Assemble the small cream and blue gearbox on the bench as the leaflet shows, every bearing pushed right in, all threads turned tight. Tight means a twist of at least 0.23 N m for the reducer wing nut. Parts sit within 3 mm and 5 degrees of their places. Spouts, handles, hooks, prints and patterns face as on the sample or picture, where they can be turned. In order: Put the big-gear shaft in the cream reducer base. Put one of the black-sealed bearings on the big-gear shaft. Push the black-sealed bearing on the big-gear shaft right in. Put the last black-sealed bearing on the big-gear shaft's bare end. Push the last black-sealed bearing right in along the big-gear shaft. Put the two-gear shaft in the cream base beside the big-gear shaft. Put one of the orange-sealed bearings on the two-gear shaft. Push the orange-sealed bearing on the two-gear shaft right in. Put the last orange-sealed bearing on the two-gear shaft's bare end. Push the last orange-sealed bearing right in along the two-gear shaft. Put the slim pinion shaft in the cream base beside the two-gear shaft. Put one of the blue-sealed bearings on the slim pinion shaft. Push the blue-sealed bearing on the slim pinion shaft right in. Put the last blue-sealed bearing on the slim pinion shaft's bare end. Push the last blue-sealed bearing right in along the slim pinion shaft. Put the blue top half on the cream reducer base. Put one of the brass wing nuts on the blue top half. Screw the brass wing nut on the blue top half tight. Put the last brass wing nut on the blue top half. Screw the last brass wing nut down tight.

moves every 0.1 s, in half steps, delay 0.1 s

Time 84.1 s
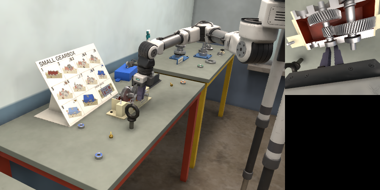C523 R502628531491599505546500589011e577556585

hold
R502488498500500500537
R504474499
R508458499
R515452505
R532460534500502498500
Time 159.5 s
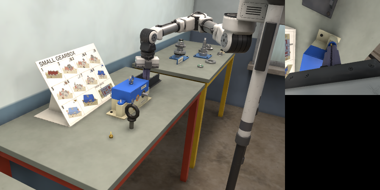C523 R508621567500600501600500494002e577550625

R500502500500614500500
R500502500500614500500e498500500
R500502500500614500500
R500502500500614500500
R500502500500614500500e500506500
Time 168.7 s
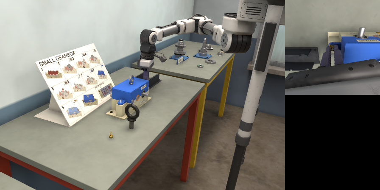C523 R508622567500600500464500407010e577554625

R500500500500560500500
R500500500500560500500
R500500500498560500500e498500498
R500500500498560500500
R500500500500560500500
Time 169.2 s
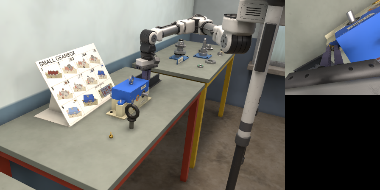C523 R508622567500600499416500445010e578554625

R500498500500560500500
R500498500500560500500
R500498500500560500500
R500498500500558500500e498496500
R500500500500490500500
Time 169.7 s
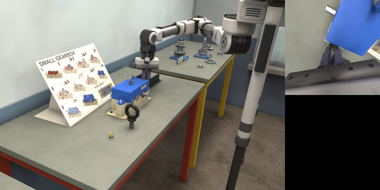C523 R508622567500600500400500491012e577555625

hold
hold
hold
hold
R500486500500500500508
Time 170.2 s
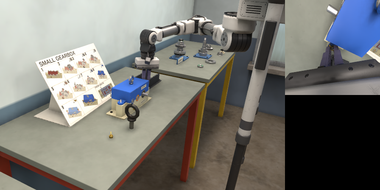C523 R508622567500600500403500477010e577555625

R500472500
R502458500
R502450498
R503442492500498500500
R506440479500492500500e491464494
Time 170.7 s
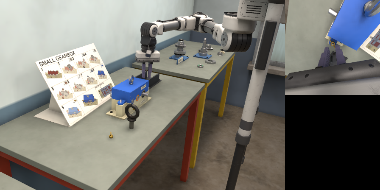C523 R509611566500600500403500476018e578549625

R509450443500474500500
R507464406500452498500
R496480391500430498500
R481492393500416500500e402496458
R473498395500410500500e400500449
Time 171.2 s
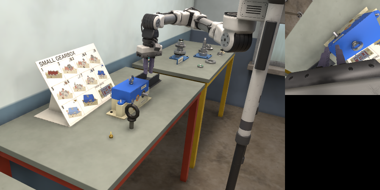C523 R508602543500600500427500432018e560545618

R470498397500408500500e401506441
R468498398500408500500e406506434
R466500400498408500500e412506427
R464500400498408500500e417510422
R462502399500408502500e423510419
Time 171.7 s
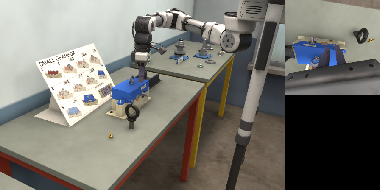C523 R500602516501600500505500400018e535546599

R461506401500408502500e430510414
R461508403498408500500e439512413
R459512403498408500500e445512411
R459520405500408502500e453512412
R455534412500408502500e459520411
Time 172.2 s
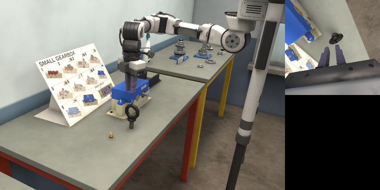C523 R489605489501600501579500439018e518549575

R451548422500410502500e468526419
R450570438498412502500e476536432
R451590456498418502500e485548446
R458596472500440502500e493548462
R469594482500464502500e496544469
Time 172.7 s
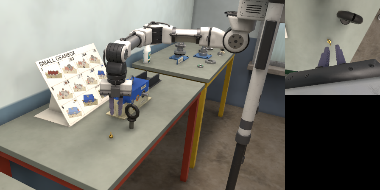C523 R478625473501600501600499509018e512559557

R481572492500482500500
R492542501
R500518502
hold
hold
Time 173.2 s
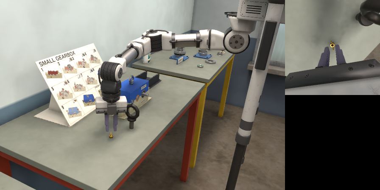C523 R476636472501600501598499517018e512565554

hold
R498510500
R498520500
R500526500
R500522500500500502500
R500514500
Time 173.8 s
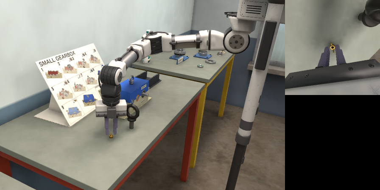C523 R475641472501600501598499517018e512568554

hold
hold
hold
R500500500500500500482
hold
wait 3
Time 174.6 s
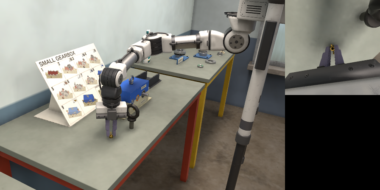C523 R475641472500600501598500517003e513568554

hold
R500492500
R500482500
R500464500e497474504
R500444502500498500500
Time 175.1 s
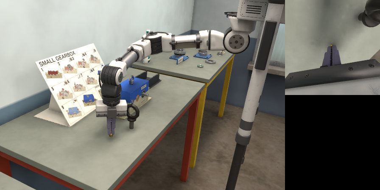C523 R475637472500600501598500517002e512565554

R501420508500494500500
R503400517500488498500
R506392534500484498500e506444536
R509402559500482500500e514442555
R513426586500480500500
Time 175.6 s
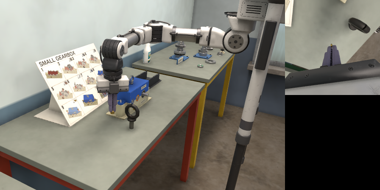C523 R476612480500600500596500528002e514552563

R517460607500480498500
R519486619500480498500e546496604
R518502621500480500500e554500604
R515522605502484500500e550508582
R509552571502490498500e533526553
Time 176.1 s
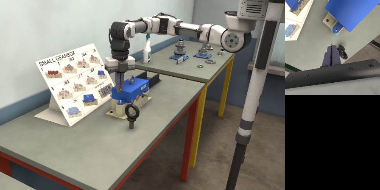C523 R480608510500600500589500545002e526551589

R503558537500494498500
R501546514500498500500
R501530504
R498512500
hold
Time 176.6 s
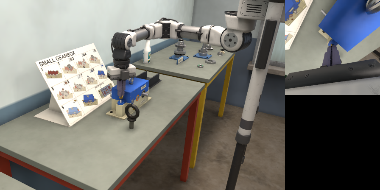C523 R481619515501600500588499547002e528557592

hold
hold
R500506500
R500514498
R500518498
R500516500500506500500
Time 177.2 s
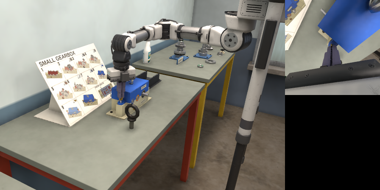C523 R481621514501600500588499547002e528558592

R500510500500546500500e498502498
R500504500500590500500e500504500
R500504500500610500500
R500504500500614500500e500504500
R500504498500614500500
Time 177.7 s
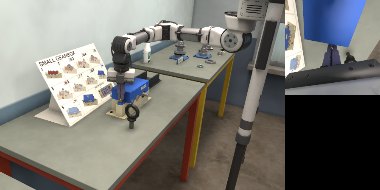C523 R481622515501600500597499474002e528559592

R500504498500614500500
R500504498500614500500e500512498
R500504498500614500500
R500504498500614500500e500506500
R500504498500614500500
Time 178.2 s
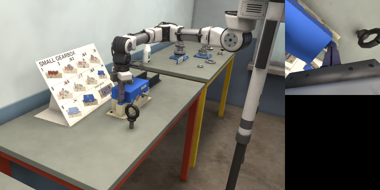C523 R481622514501600501525500403002e528562592

R498504498500614500500
R498504498500608500500e500512498
R498504498500568502500
R500504500500526500500
hold
